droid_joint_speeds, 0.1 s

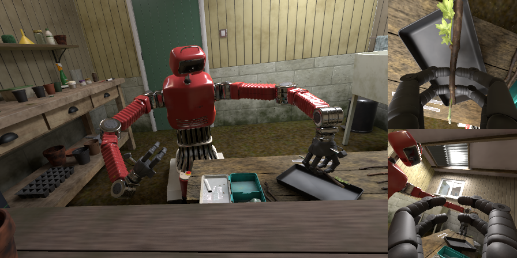R joints 112 32 -115 60 44 103 129, 665 -130 257, -28 75 60, 95 10 31, 19, tips 18 -18 130, 18 17 130, -18 17 131, -18 -17 131. L joints 124 49 -97 55 -85 86 -75, 739 482 86, 0 -1 -100, 14 -99 1, 6, tips 18 12 129, 18 -10 130, -18 -11 130, -18 13 130. Torso joints 24. Camera 1389 -2 594, -93 0 -37, 5 99 -11

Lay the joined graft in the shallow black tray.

[0.00, 0.00, 0.00, 0.00, 0.00, 0.00, 0.00, 0.85, 0.000, 0.000, 0.000, 0.000, 0.000, 0.000, 0.000, 0.000, 0.000, 0.000, 0.000, 0.000, -0.17, -0.03, 0.00, -0.07, -0.01, -0.16, -0.04, 1.00, 0.000, 0.000, 0.000, 0.000, 0.000, 0.000, 0.000, 0.000, 0.000, 0.000, 0.000, 0.000, 0.000]
